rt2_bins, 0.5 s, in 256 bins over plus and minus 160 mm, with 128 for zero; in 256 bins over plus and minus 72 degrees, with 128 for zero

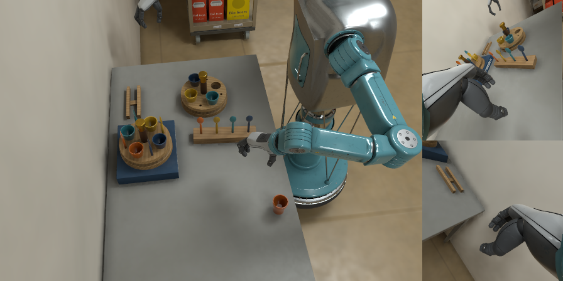R 673 -255 138, -1 0 -100, 95 32 -1, 44, tips 15 17 125, 21 76 126, 5 76 125. L 373 434 144, 1 -2 -100, -77 64 -2, 64, tips 15 -7 125, 21 -86 126, 4 -86 125. Base. Camera 576 1094 1170, -5 -58 -81, -99 12 -2

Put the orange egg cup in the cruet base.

0 128 128 128 128 128 128 136 128 128 128 128 128 128 128 128 128 93 200 99 128 128 128 84 128 128 128 128 128 128 128 128 128 128 128 128
